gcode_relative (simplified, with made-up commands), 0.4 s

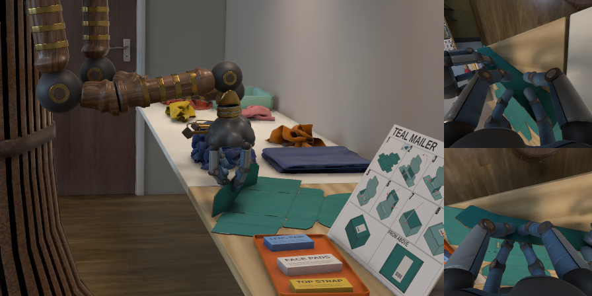R 547 -84 862, 8 1 -100, 61 79 6, 8, tips 0 -20 177, 13 0 174, -2 8 179, -10 -4 179. L 530 76 873, 12 -73 -67, -75 38 -54, 39, tips 0 29 178, 30 0 179, 0 -29 178, -28 4 177. Base. Camera 737 -1822 1323, -12 97 -20, 99 13 3

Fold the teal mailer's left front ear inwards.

T1 G91 G1 X-0.1 Y-0.4 Z0.0 A0.0 B0.0 C0.0 S0.0
T1 M100 (thumb) -1.0 -0.2 0.3
T1 M100 (index) 2.3 -0.2 1.7
T1 M100 (middle) 2.3 -1.0 -1.1
T2 G91 G1 X-10.1 Y-24.4 Z0.5 A0.0 B0.0 C0.0 S43.4
T2 M100 (middle) 0.8 2.2 -0.9
T2 M100 (ring) 0.2 0.5 1.0
